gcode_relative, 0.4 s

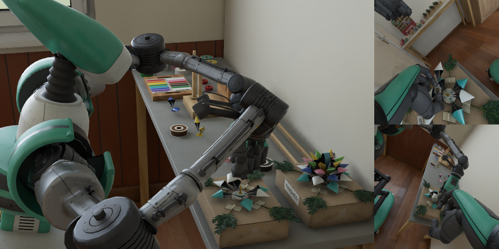R 415 -229 253, -8 8 -99, 25 97 6, 13, tips 17 27 106, 17 66 108, 6 44 74, -10 40 66, -22 39 59. L 501 -49 124, 0 -3 -100, 15 99 -3, 8, tips 18 -30 107, 18 -62 108, 7 -44 67, -10 -41 60, -22 -40 54. Base. Camera 99 -1099 774, 22 88 -42, 97 -24 0

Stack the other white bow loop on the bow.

T1 G91 G1 X0.0 Y0.0 Z0.0 A0.0 B0.0 C0.0 S12.8
T2 G91 G1 X0.2 Y-0.7 Z-6.9 A0.0 B0.0 C0.0 S3.7
